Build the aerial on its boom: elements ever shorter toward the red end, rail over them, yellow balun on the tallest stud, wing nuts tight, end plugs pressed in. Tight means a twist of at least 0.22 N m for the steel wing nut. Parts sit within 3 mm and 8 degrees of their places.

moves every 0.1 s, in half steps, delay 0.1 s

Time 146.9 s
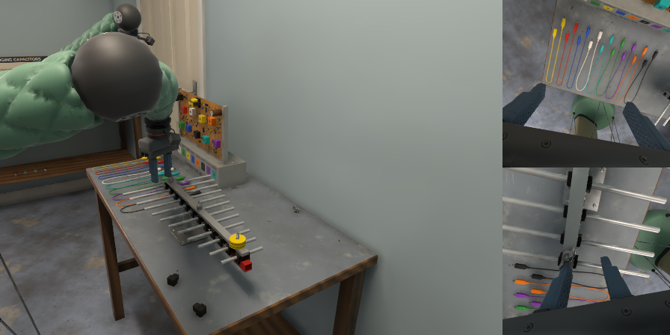C523 R438614497500600500448500415041e453523376 L396559582500600500561500420110e294559627

R539496482500474500500
R535496475500474500500
R522498472500474498500
R509498469500474498500
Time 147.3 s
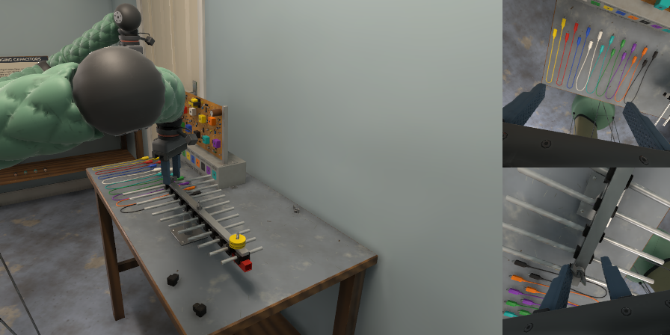C523 R446614494499600500466500406042e454527372 L397559582500600500561500420110e294559627

R495496472500474500500e502508483
R482496478500472500500e502506491
R472498486500474500500e502508501
R468498495500474500500
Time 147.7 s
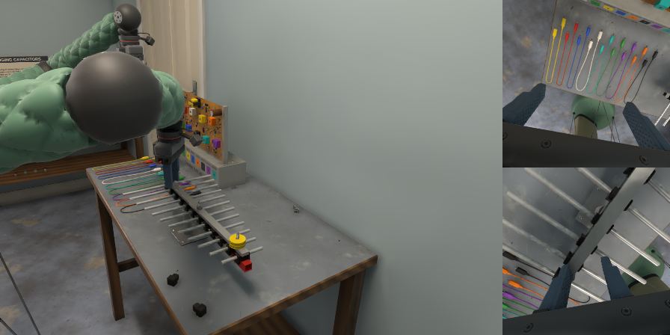C523 R446614489500600500486500401042e454527366 L396558582500600500561500420110e294559627

R468498506500474500500
R477498516500472500500
R491498521500472500500
R504498524500474500500
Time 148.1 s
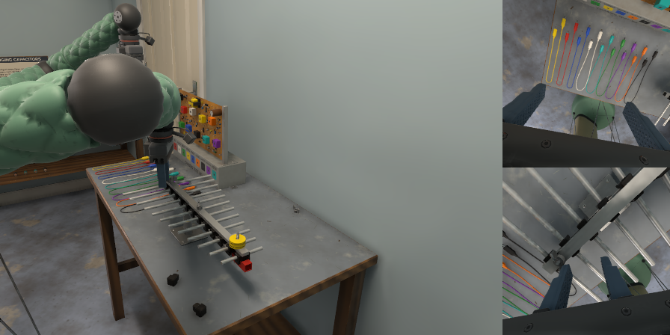C523 R440614490500600500507500400041e454528368 L396558582500600500561500420110e294560627

R514498525500474500500
R526498523500474500500
R537496516502474500500
R541496507502474500500e505518511
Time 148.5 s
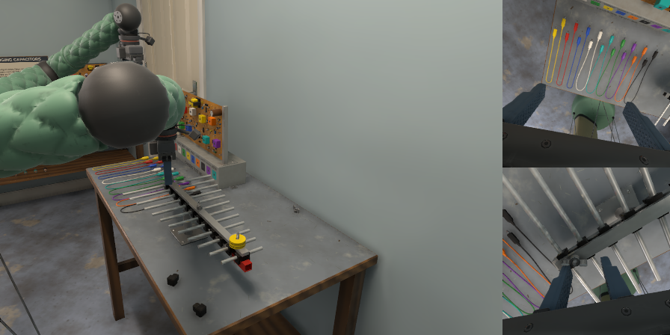C523 R443614495500600499526499403042e455531373 L396559582500600500561500420110e294560627

R537498493500474500500e504514501
R527498485500474500500e505516495
R515498478500474500500e503516489
R504498472500474500500
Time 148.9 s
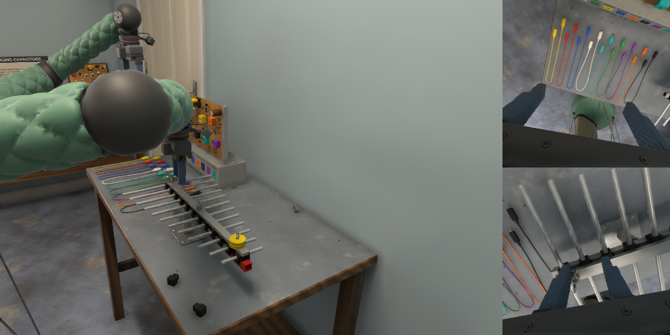C523 R451614495500600500545500411042e456533371 L396559582500600500561500420110e294559627

R491496471500474500500
R480496476500474498500
R473496482500472498500
R469496493500472500500
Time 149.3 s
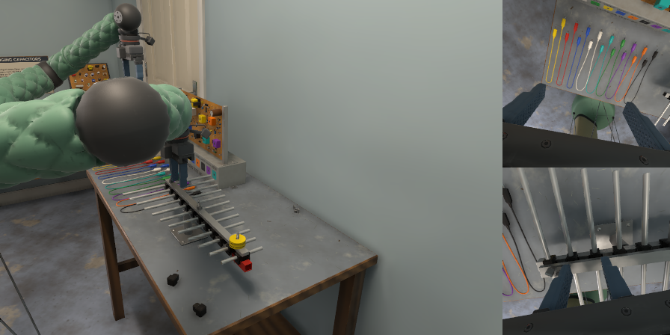C523 R450614490500600500562500422042e456535366 L397559582500600500561500420110e294560627

R475498506500474500500
R482498519500474500500
R489498530500472502500e504510540
R500498535500472502500
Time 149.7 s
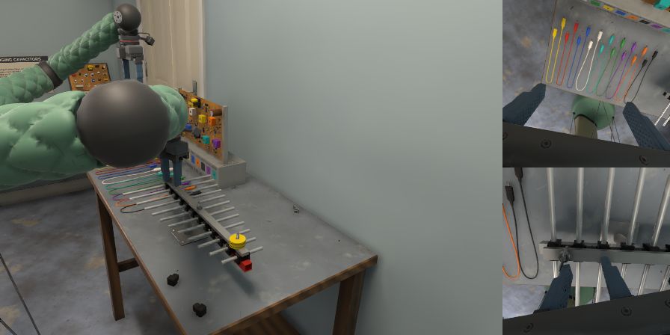C523 R446614491500600500577500436041e456536367 L397559582500600500561500420110e294560627

R511498536500474500500
R516494531502478500500
R510484516
R498478500
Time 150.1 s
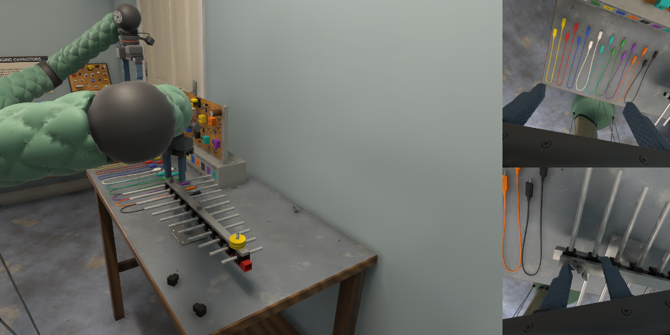C523 R447614499500600500588500452042e457537374 L396559582500600500561500420110e294560627

R480484493
R473492490
R482496494
hold
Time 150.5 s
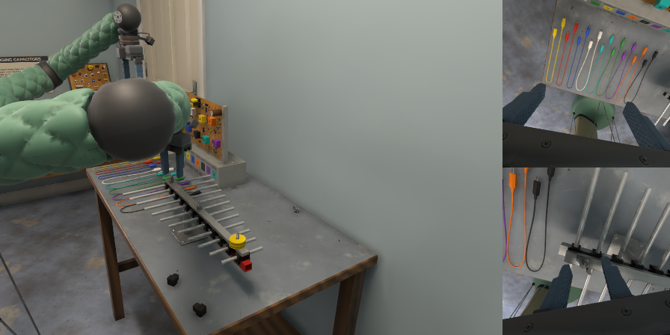C523 R445611499500600500588500453042e457536374 L396558582500600500561500420110e294559627

hold
hold
R498510499
R498524499
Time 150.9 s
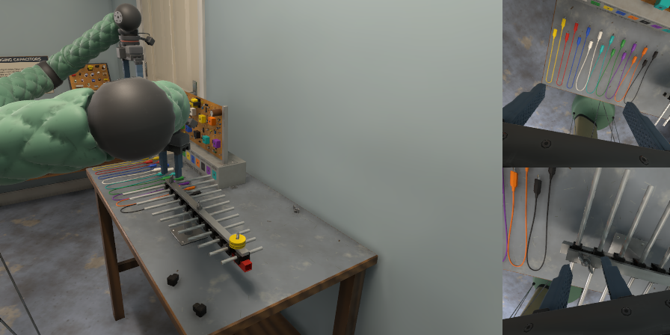C523 R444611499500600500588500453042e457536374 L397559582500600500561500420110e294559627

R498524499
R500514498
R500504498
hold
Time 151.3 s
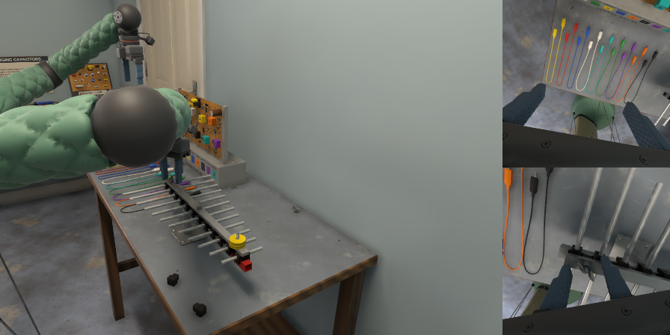C523 R444616499500600500588500453042e457538375 L397559582500600500561500420110e294559627

R497498497500500500460
R497498497500500500460
R500498498500500500460
R500496498500500500469
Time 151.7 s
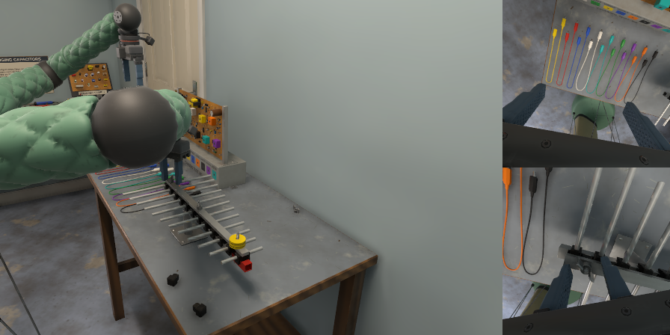C523 R444617499500600500588500453031e457539374 L396559582500600500561500420110e294559627

hold
hold
R500496498500506498500
R500496498500542498500e497490515
R500496498500582500500
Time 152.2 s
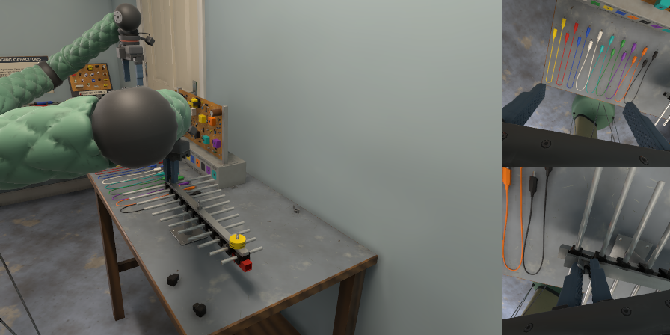C523 R444617499500600500587500452013e457539375 L396559582500600500561500420110e294559627

R500496498500600500500e495480514
R500496498500602500500
R500496498500602500500
R500496498500604500500e494480516
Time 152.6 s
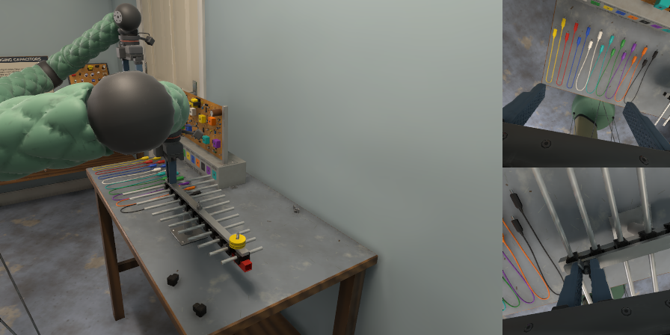C523 R444617499500600500537500407013e456533376 L396559582500600500561500420110e294559627

R500496498500604500500
R500496498500604500500e491474521
R500496498500602500500
R500496498500602500500
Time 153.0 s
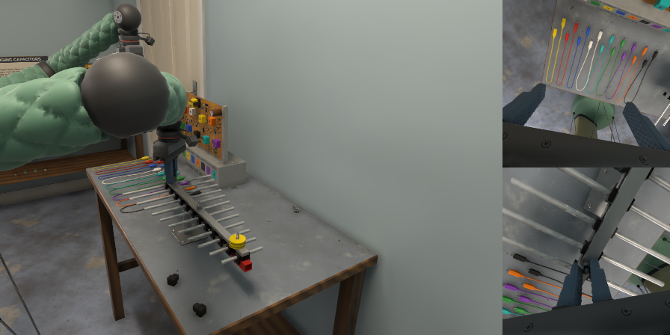C523 R444617499500600500461500408013e454527377 L396559582500600500561500420110e294559627

R500496500500602500500e491474521
R500496500500602500500
R500496500500590498500
R500496500500582498500e489476521
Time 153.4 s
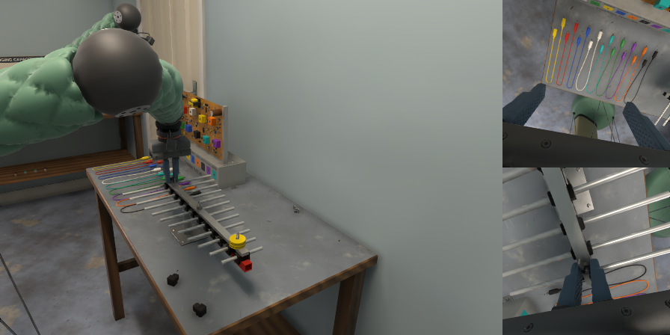C523 R444617498499600500408499461013e452520379 L396558582500600500561500420110e294559627

R500496500500570500500
R500496500502560500500
R500496500501548498500
R500496500501536498500
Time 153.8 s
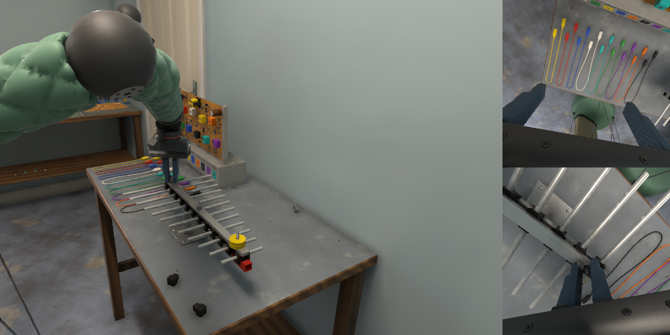C523 R444617498499600500401499512013e450515381 L396559582500600500561500420110e294559627

R500496500500522500500
hold
hold
R500496498501500498500
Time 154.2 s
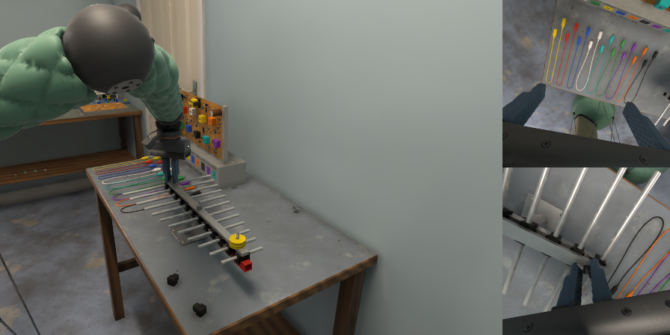C523 R444617499499600500404499527013e449514381 L396559582500600500561500420110e294559627

R500496498501498498517
R500496498500498500500
hold
hold
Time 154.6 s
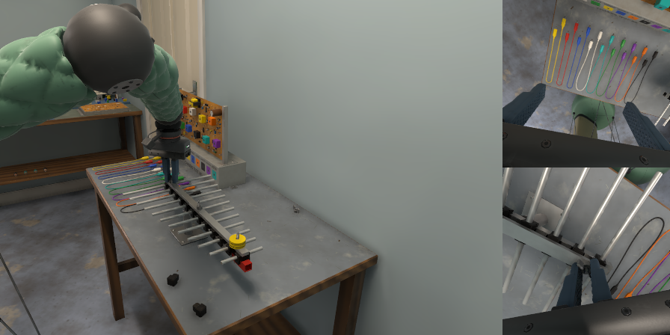C523 R444617499500600500403500526015e449514381 L396559582500600500561500420110e294559627

R498492499
R500468498e495490505
R508442498e492482500
R537438499e495488495
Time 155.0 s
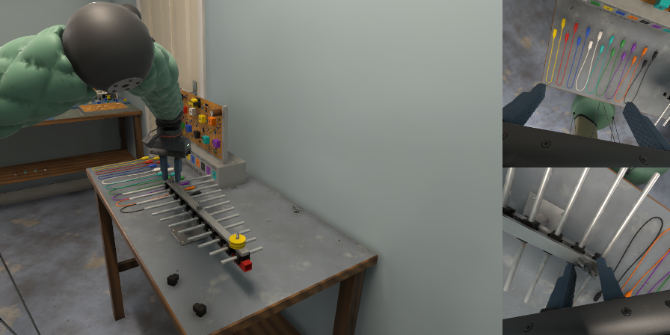C523 R445612499500600500403500526030e447510380 L397559582500600500561500420110e294559627

R568450500
R595478502
R616502503
R620520502
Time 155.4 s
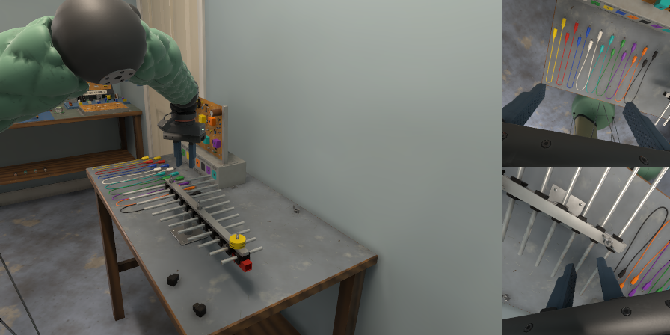C523 R458604499499600500403500526030e448511378 L396558582500600500561500420110e294559627

R618528502501498498500e521554526
R612534506513492495500e522560513
R611538510523486492500
R613544510529480493500
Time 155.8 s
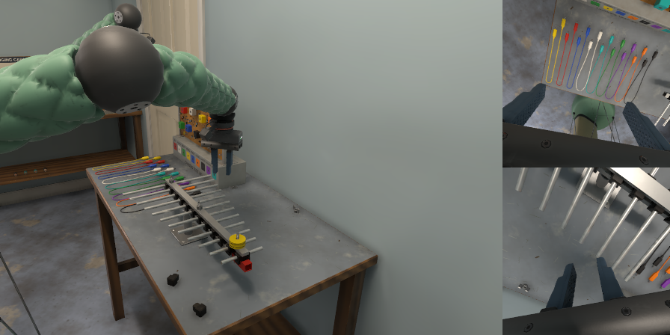C523 R485610500500600503403499524030e452522379 L397559582500600500561500420110e294559627

R614546512535478493500
R610550514538478495500
R609548515536478495500
R607550515536478497500e515622513
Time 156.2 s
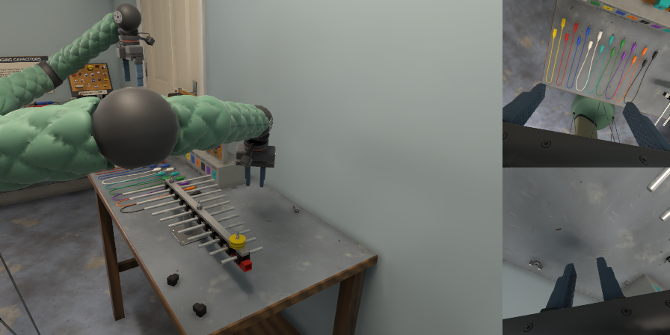C523 R509621503501596527400499508030e458542374 L397558582500600500561500420110e294559627

R603552516537478499500
R595552518535478500500
R580548518531480501500
R557538513525486500500
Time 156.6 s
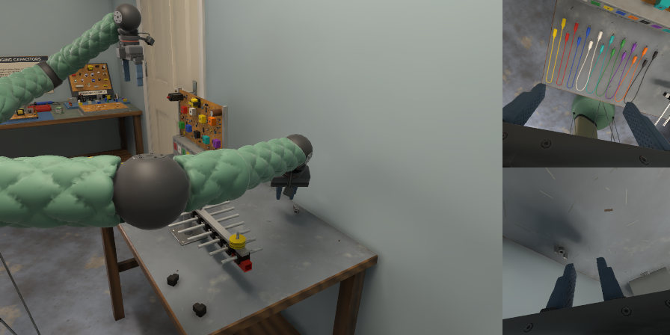C523 R533633507495586550400499491030e460567377 L396559582500600500561500421110e293560627

R533526510516492500500
R514510505510496500500
hold
hold
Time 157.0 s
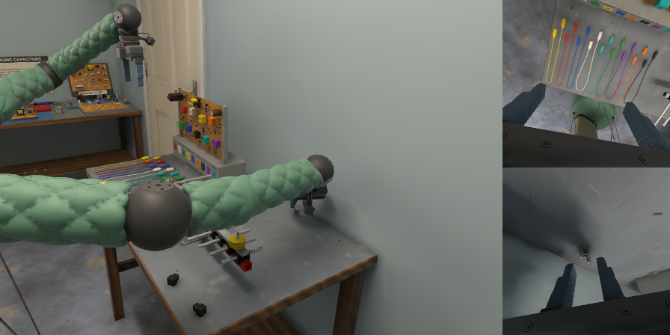C523 R542639509490579560401500483030e459579384 L397559582500600500561500420110e293560627

hold
hold
hold
hold
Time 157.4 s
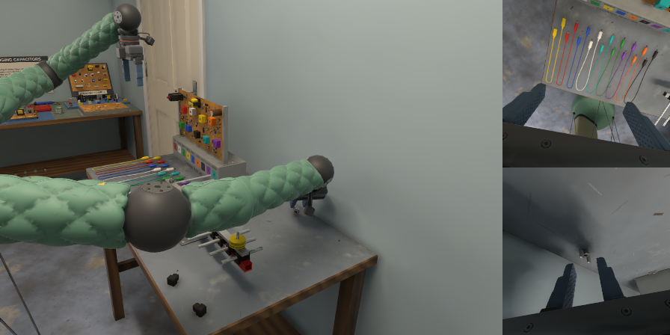C523 R542639509490579561401500483030e459580384 L396559582500600500561500420110e293560627

R496496499
hold
hold
hold
R497512511
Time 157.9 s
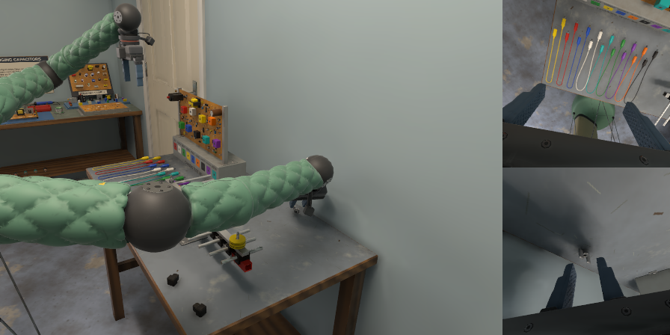C523 R541639509490579561401500483030e459580384 L396559582500600500561500420110e293560627

R495528524
R495528524
R497516513
hold
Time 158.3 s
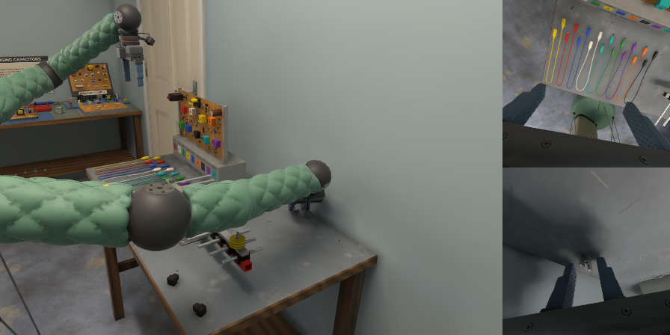C523 R541645514490579561401500483030e458583390 L397559582500600500561500420110e293560627

R498498499500500500470
hold
R498498499
hold
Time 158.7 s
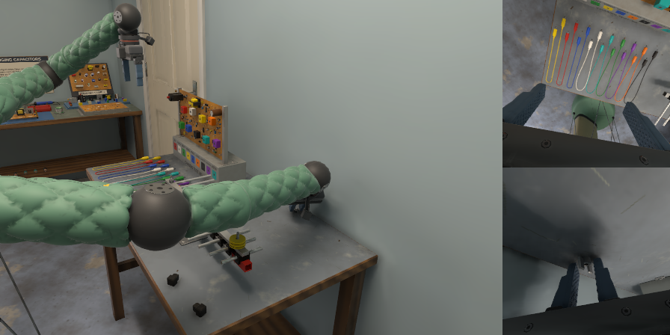C523 R541645514489579561401500483013e458584390 L396558582500600500561500420110e294559627

hold
hold
R497494495
R494476477
R491456453
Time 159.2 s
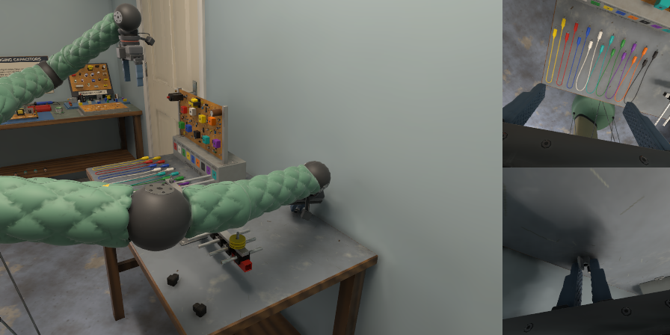C523 R541645513489579561401500483013e458583390 L397559582500600500561500420110e293559627

R480438427
R468432409
R460434403e502464397
R458438401
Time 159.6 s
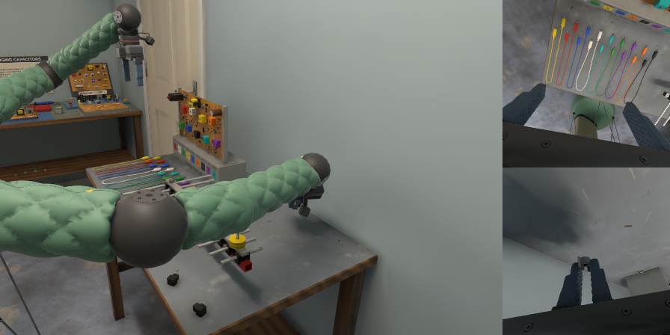C523 R536633497490579561401501484013e460576369 L396558581500600500561500420110e294559627

R453444400
R452448403
R451446399
R449448399e475472407
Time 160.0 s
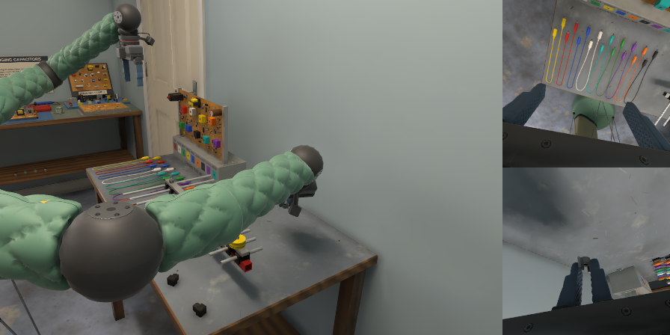C523 R526621476490579561401501484013e457568343 L396559582500600500561500420110e293560627

R446452396e468472403
R444452396e465480406
R445456398e462490410
R444460396e458494411
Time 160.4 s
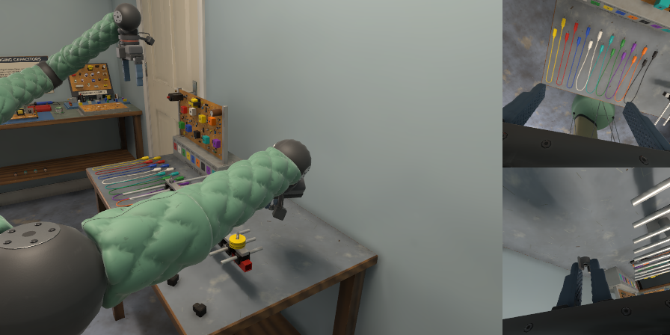C523 R514611454490579561401500484013e449561319 L396558582500600500561500420110e293560627

R445464398e452492413
R444466396
R445476402
R450486413
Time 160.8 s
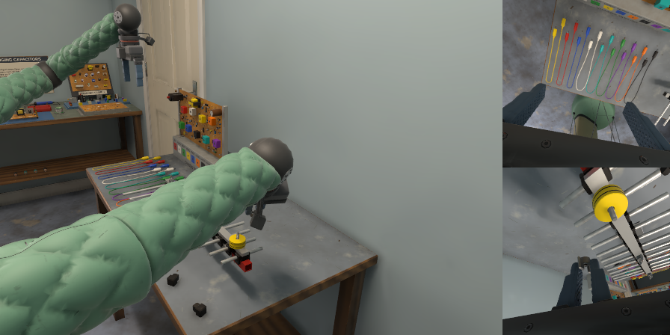C523 R502604432490579561401500484013e437558297 L396559582500600500561500420110e293560627

R464502437
R478514462
R490512484
hold
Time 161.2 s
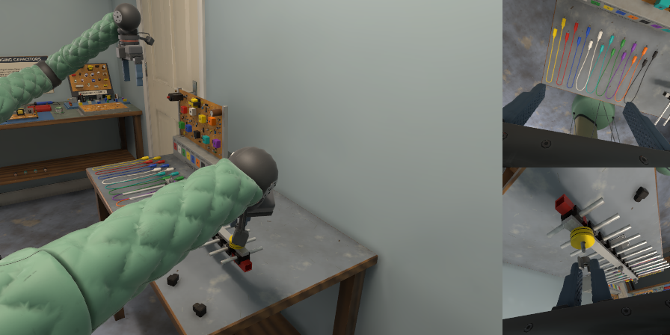C523 R495605421490579561401500483013e428560285 L396558582500600500561500420110e293560627

hold
hold
hold
hold
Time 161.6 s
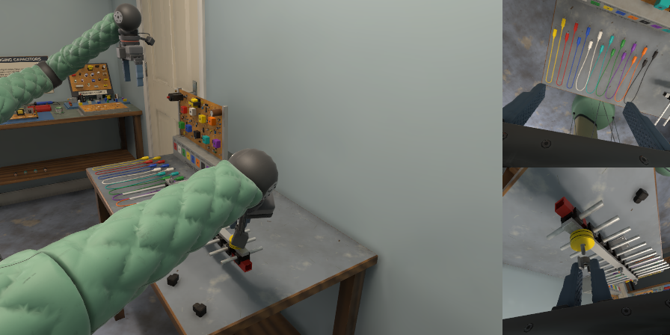C523 R495605421490579561401500483013e427560284 L397559582500600500561500420110e293560627

R499498496
hold
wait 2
R500500498
R500504498
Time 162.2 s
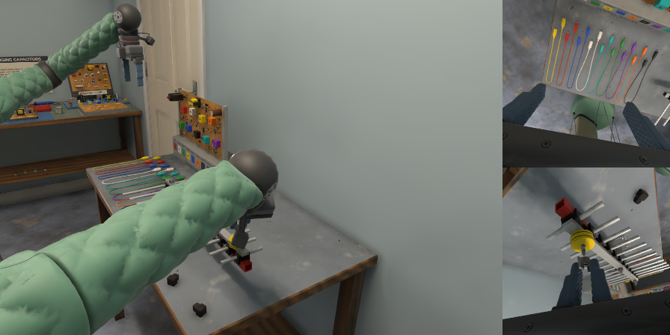C523 R495605420490579561401500483013e427560284 L396559582500600500561500420110e293560627

R497508497
R497508497
R500506498
R500506498
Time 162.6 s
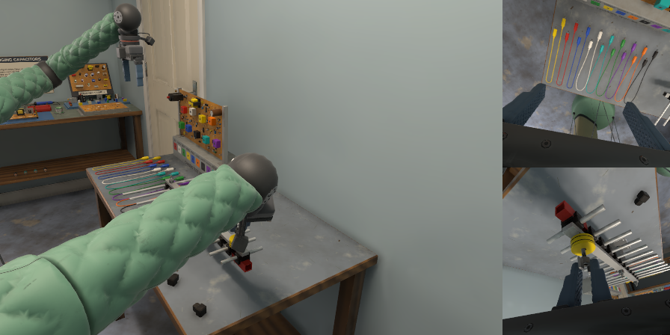C523 R495607420489579561401500483013e427561284 L396559582500600500561500420110e293560627

R498506499
R498508499
R499508496
R499506496e506498507
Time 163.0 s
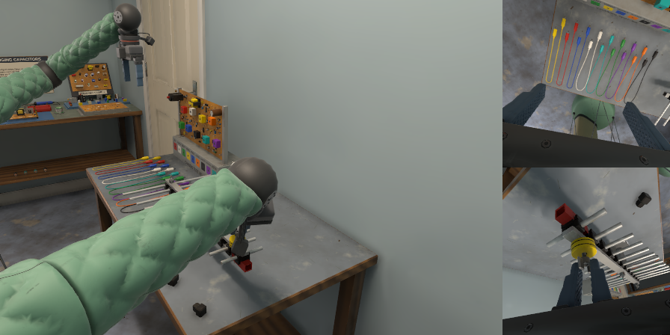C523 R495609421490579561401500483013e427562284 L396559582500600500561500420110e293560627

R500504498e506496507
Re509502510
hold
hold
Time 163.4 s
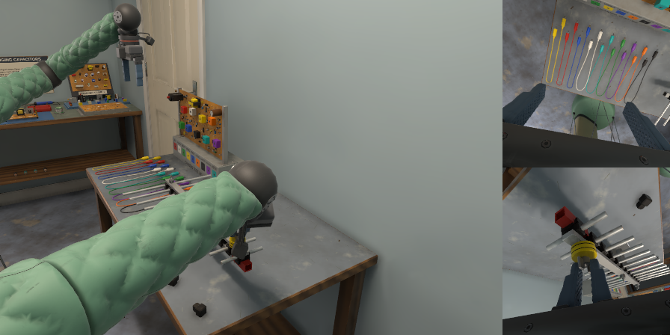C523 R495610420489579561401500483013e427561284 L396558582500600500561500420110e293560627

hold
R500498498
hold
hold
hold
R498498499
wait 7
R498498499500500500529
hold
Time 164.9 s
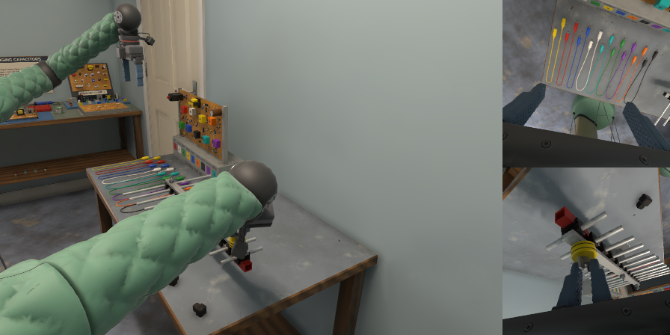C523 R495610420489579561401500483013e427561284 L396559582500600500561500420110e293560627

hold
hold
hold
R499496496487500497500
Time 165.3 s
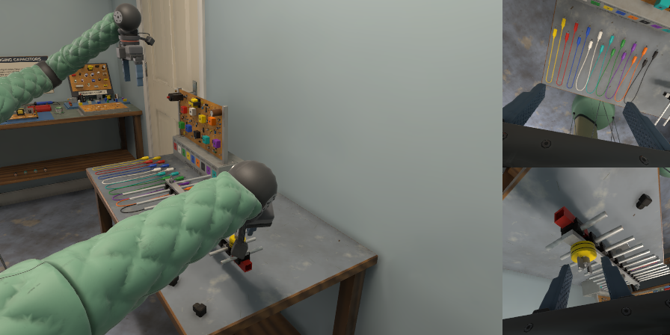C523 R495610421489579561401500483042e427561284 L396559582500600500561500420110e293560627

R501494496472500494500
R499492496468500493500
R499492494466500494500
R499494494466500494500
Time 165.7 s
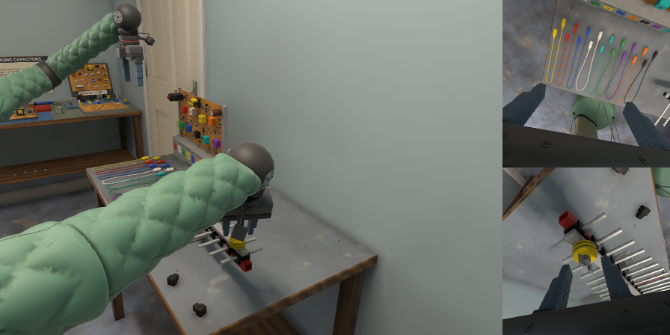C523 R495610420492589544401500483042e430555288 L396559582500600500561500420110e293560627

R501494494465500492500e529452551
R499496494465500492500
R499498494466500494500
R499502494466500494500
